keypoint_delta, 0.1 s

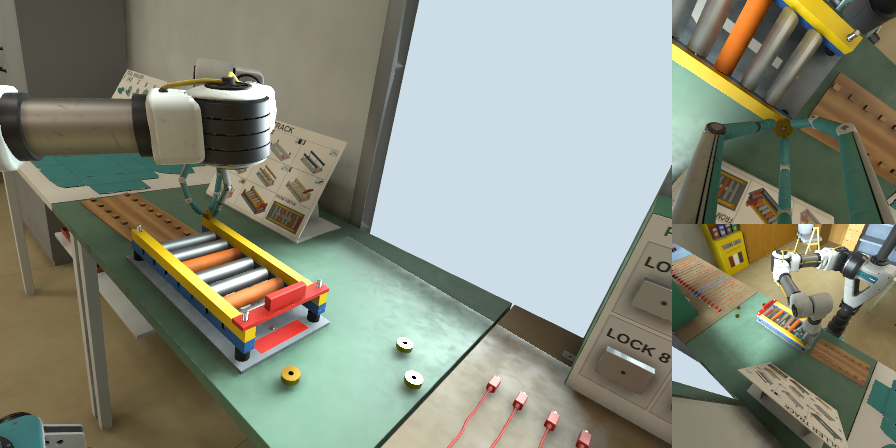R -247 361 842, 0 100 0, -80 0 60, 26, tips 0 -20 198, 18 8 199, -15 10 198. Base. Camera 453, 6 38 92, 99 -16 0

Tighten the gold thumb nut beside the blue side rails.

R500498500496499503504499497t500501500i499500500m502499499 B500500500
